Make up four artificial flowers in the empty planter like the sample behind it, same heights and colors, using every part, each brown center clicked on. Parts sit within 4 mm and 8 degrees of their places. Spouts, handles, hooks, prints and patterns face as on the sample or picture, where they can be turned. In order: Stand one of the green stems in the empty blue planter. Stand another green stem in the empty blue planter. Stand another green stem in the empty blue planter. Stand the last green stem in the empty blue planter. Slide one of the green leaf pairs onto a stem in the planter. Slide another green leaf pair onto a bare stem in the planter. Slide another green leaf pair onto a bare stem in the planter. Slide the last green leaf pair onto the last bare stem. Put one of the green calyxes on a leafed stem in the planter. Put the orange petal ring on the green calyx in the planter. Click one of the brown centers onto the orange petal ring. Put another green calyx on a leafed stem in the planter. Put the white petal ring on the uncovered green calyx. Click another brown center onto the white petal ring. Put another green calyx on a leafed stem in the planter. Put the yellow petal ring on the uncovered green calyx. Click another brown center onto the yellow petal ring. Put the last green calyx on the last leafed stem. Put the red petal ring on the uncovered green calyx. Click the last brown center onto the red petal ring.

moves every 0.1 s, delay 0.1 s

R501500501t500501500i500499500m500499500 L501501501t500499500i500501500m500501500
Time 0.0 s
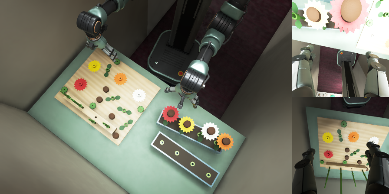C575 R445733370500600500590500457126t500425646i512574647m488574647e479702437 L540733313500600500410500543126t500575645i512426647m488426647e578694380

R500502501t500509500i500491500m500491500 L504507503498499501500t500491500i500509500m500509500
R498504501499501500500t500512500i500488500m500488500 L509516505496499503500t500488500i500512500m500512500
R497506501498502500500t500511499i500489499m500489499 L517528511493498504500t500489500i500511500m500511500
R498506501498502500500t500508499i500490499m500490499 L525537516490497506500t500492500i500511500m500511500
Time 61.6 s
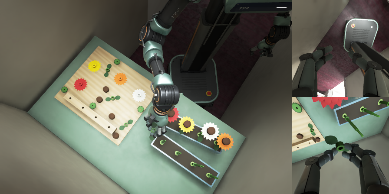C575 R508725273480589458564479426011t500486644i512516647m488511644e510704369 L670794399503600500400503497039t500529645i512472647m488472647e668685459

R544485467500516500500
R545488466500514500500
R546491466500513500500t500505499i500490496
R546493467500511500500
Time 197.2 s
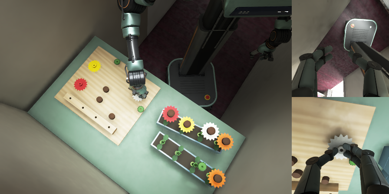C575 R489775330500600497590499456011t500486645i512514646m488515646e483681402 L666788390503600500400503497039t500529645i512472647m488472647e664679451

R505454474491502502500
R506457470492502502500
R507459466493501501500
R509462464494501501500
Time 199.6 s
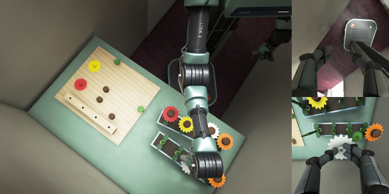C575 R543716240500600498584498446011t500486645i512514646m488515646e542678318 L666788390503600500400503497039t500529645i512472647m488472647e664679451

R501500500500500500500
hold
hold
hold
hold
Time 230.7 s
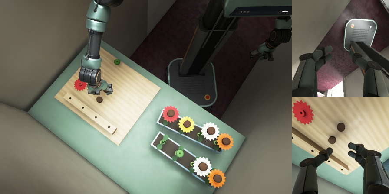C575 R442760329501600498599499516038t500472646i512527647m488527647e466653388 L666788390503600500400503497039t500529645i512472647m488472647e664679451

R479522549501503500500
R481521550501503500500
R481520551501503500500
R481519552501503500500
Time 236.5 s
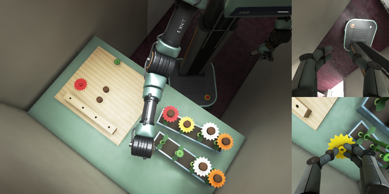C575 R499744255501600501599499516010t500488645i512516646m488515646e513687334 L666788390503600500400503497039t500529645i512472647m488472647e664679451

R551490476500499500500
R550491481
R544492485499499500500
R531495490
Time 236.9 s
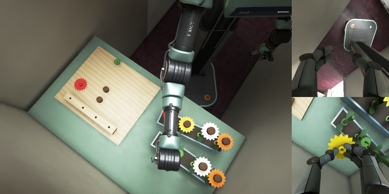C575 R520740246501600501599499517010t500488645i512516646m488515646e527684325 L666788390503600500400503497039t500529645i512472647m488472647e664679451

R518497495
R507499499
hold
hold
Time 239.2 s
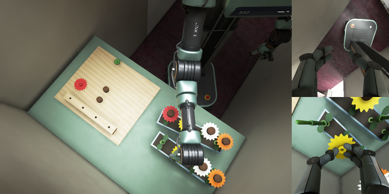C575 R537739250500600500598500517010t500488645i512516646m488515646e538690329 L666788390503600500400503497039t500529645i512472647m488472647e664679451

R500508500
R500508500
R500508501
R500509501
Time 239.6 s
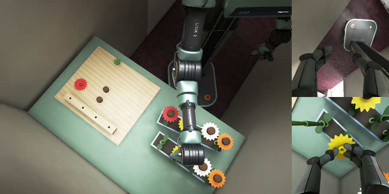C575 R537742251500600501598500517010t500488645i512516646m488515646e539690329 L666788390503600500400503497039t500529645i512472647m488472647e664679451

R500509501
R500509500
R500506500
hold
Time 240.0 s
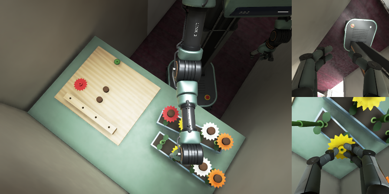C575 R537746251500600501598500517010t500488645i512516646m488515646e539691329 L666788390503600500400503497039t500529645i512472647m488472647e664679451

hold
R501501501t500507497i500494498m500493498
R500502501t500502499i500498499m500498499
Rt500499500i500501500m500501500
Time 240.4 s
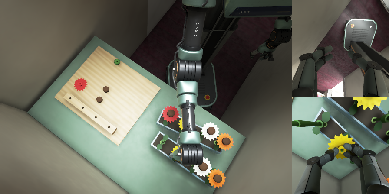C575 R537746251500600501598500517011t500487645i512516646m488515646e539691329 L666788390503600500400503497039t500529645i512472647m488472647e664679451

Rt500498500i500502500m500502500
Rt500497500i500503500m500503500
R500499500t500496500i500504500m500504500
R500490500t500487500i500512500m500512500
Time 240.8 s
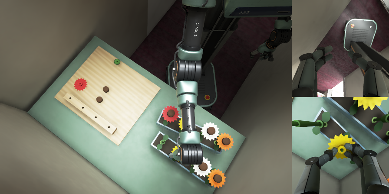C575 R537747251500600501598500517017t500484645i512519646m488517646e539691330 L666788390503600500400503497039t500529645i512472647m488472647e664679451

R498480500t500482500i500515500m500515500
R486477499500499500500i500511500
R471479497t500492500
R456484497500499499500
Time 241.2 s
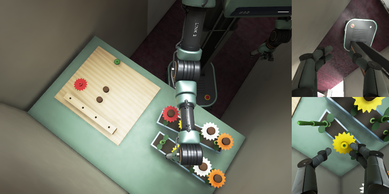C575 R533739250500600501598500518047t500467645i512532647m488532647e537690329 L666788390503600500400503497039t500529645i512472647m488472647e664679451

R448490499
R444494502500499499500
R442497506500498499500
R444501511
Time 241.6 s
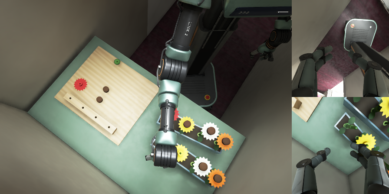C575 R512734250501600501598499520050t500466645i512533647m488533647e524685327 L666788390503600500400503497039t500529645i512472647m488472647e664679451

R444505516500499500500
R447509520500498500500
R450513524
R452516528499499500500
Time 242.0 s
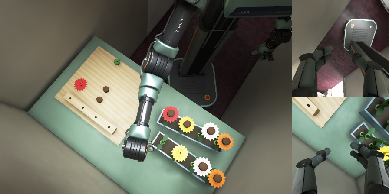C575 R489737256502600501597498522050t500466645i512533647m488533647e510683331 L666788390503600500400503497039t500529645i512472647m488472647e664679451

R455519533499498500500
R459521535
R462523537499498500500
R466525539
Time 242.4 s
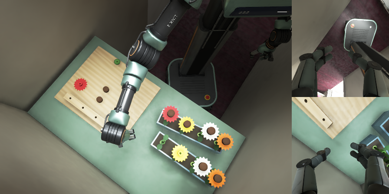C575 R470745270502600500597498524050t500466645i512533647m488533647e497683343 L666788390503600500400503497039t500529645i512472647m488472647e664679451

R468526541499498500500
R471526542
R473527543499498499500
R474528543499498499500
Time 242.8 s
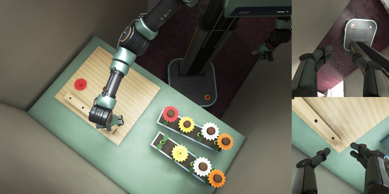C575 R456755287503600499596498527050t500466645i512533647m488533647e488683357 L666788390503600500400503497039t500529645i512472647m488472647e664679451

R474528544499498500500
R475527544499498500500
R475527545499498500500
R474526544499498500500
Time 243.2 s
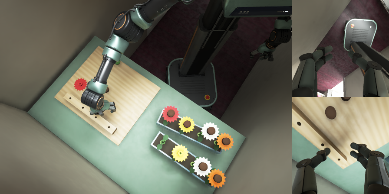C575 R445767306503600498595497530050t500466645i512533647m488533647e482681370 L666788390503600500400503497039t500529645i512472647m488472647e664679451

R475524541499498500500
R480520533
R486514523499499500500
R492508513
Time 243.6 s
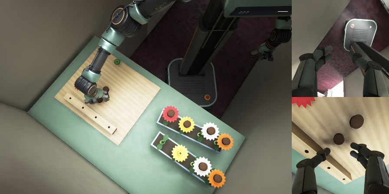C575 R436776321504600496595498532050t500466645i512533647m488533647e480680375 L666788390503600500400503497039t500529645i512472647m488472647e664679451

R496504507
R499502503
hold
hold
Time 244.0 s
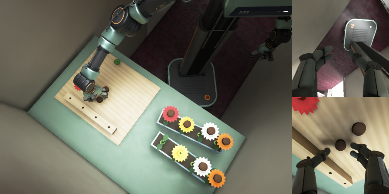C575 R434777324504600496595498533050t500466645i512533647m488533647e480680376 L666788390503600500400503497039t500529645i512472647m488472647e664679451

hold
hold
hold
R501500498
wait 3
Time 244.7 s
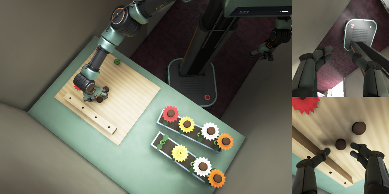C575 R434777323504600496595498533050t500466645i512533647m488533647e480680376 L666788390503600500400503497039t500529645i512472647m488472647e664679451

R501511500t500505500i500495500m500495500
R501519499
R502518498t500505500i500495500m500495500
R500511499t500505500i500495500m500495500
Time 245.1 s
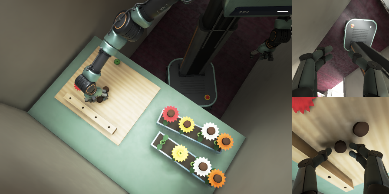C575 R434782323504600496595497532042t500470645i512529647m488529647e482682372 L666788390503600500400503497039t500529645i512472647m488472647e664679451

R500506500t500505500i500495500m500495500
R501503501500500501500t500505500i500495500m500495500
Rt500505500i500495500m500495500
Rt500505500i500495500m500495500
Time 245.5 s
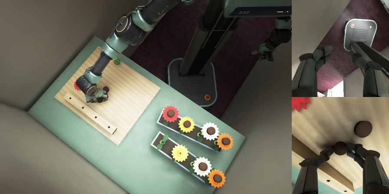C575 R434784323503600496594498533031t500476645i512524647m488524647e484683368 L666788390503600500400503497039t500529645i512472647m488472647e664679451

Rt500505500i500495500m500495500
Rt500499500i500500499m500495500
Rt500503499i500497499m500498499
R500501500t500507498i500495499m500497499
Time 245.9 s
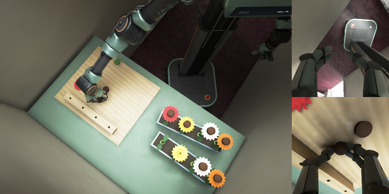C575 R434784323503600496595498533027t500476646i512522647m488520647e484683369 L666788390503600500400503497039t500529645i512472647m488472647e664679451

Rt500510497i500494498m500496498
Rt500507498i500495499m500497499
R500499500i500494499m500496499
R500489500
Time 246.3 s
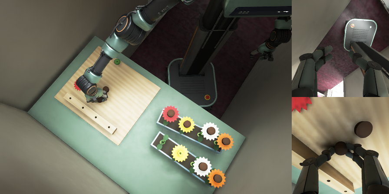C575 R434784323503600496595498533026t500478645i512522647m488520646e484683369 L666788390503600500400503497039t500529645i512472647m488472647e664679451

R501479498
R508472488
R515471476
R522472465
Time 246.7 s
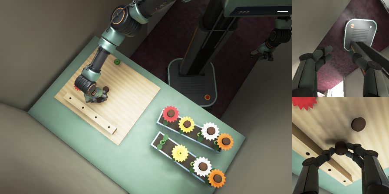C575 R436775320503600496595499533025t500478645i512522647m488520647e480680376 L666788390503600500400503497039t500529645i512472647m488472647e664679451

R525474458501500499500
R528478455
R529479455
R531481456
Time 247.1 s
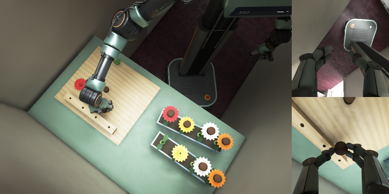C575 R447764303504600497595498533025t500478645i512522647m488520647e480680372 L666788390503600500400503497039t500529645i512472647m488472647e664679451

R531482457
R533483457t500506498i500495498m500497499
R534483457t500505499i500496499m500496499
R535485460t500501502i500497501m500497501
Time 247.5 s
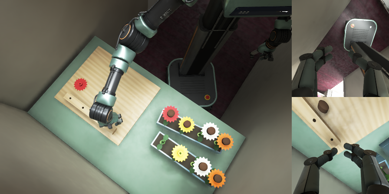C575 R460756285504600497595498533013t500485643i512516645m488516645e487684360 L666788390503600500400503497039t500529645i512472647m488472647e664679451

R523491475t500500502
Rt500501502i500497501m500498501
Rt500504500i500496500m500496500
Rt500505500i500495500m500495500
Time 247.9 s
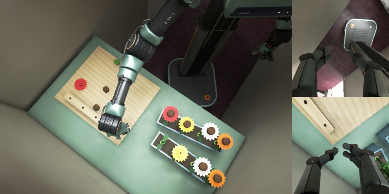C575 R468753276504600497595498533009t500487645i512513647m488513646e493685351 L666788390503600500400503497039t500529645i512472647m488472647e664679451

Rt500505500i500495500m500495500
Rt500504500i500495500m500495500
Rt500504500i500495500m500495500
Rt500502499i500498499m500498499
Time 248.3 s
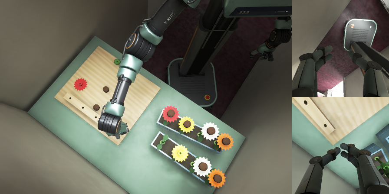C575 R468753276504600497595497533000t500492645i512507647m488507647e493685352 L666788390503600500400503497039t500529645i512472647m488472647e664679451

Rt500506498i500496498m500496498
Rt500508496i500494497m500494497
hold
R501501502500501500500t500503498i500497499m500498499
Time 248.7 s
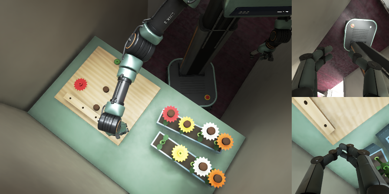C575 R467753276504600497595497533000t500496644i512504646m488504645e493685352 L666788390503600500400503497039t500529645i512472647m488472647e664679451

R503500509500503500500t500494501i500506501m500506501
R506500519500507500500t500479502i500520502m500520502
R509501532500511500500t500471501i500528501m500527501
R511501538500514500500i500523500m500523500
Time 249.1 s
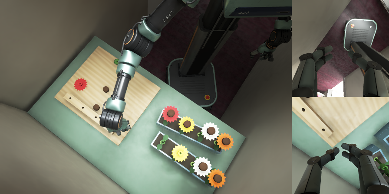C575 R469753281503600496597498526015t500483646i512515647m488515647e491686357 L666788390503600500400503497039t500529645i512472647m488472647e664679451

R511500535500512500500
R509500525500509500500
R505501512500505499500t500498500
R502501503
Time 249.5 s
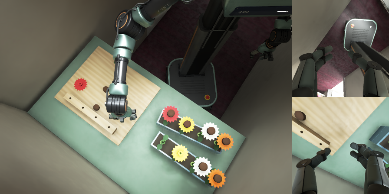C575 R473752294502600496599499510050t500466645i512533647m488533647e483684373 L666788390503600500400503497039t500529645i512472647m488472647e664679451

hold
hold
hold
hold
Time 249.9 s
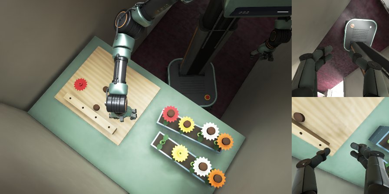C575 R473753294503600496599498510051t500466645i512534647m488534646e483683374 L666788390503600500400503497039t500529645i512472647m488472647e664679451

R500501501
hold
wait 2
B498495500
B492484500
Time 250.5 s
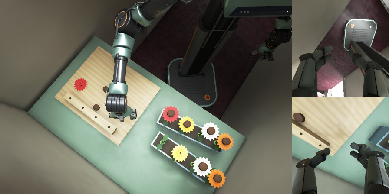C575 R473753294503600496599497510051t500466645i512534647m488534646e483683374 L666788390503600500400503497039t500529645i512472647m488472647e664679451

B485470499
B481462499
B482464499
B487474500
